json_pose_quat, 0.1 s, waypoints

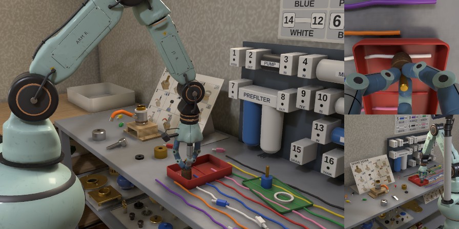R 391 -140 55, -1 4 -100, 60 80 2, 5, tips 0 -9 145, 13 2 146, -3 8 145. Base. Camera -345 -907 547, 63 72 -29, 75 -66 -1
{"arm": {"position": [0.391, -0.140, 0.055], "rotation": [0.012, -0.316, -0.949, -0.017], "gripper": 0.005, "thumb": [0.000, -0.009, 0.145], "index": [0.013, 0.002, 0.146], "middle": [-0.003, 0.008, 0.145]}, "base": [0.000, 0.000, 0.000]}

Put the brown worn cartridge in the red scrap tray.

{"arm": {"position": [0.391, -0.140, 0.054], "gripper": 0.021, "thumb": [0.000, -0.022, 0.146], "index": [0.022, 0.008, 0.146], "middle": [-0.016, 0.013, 0.146]}}
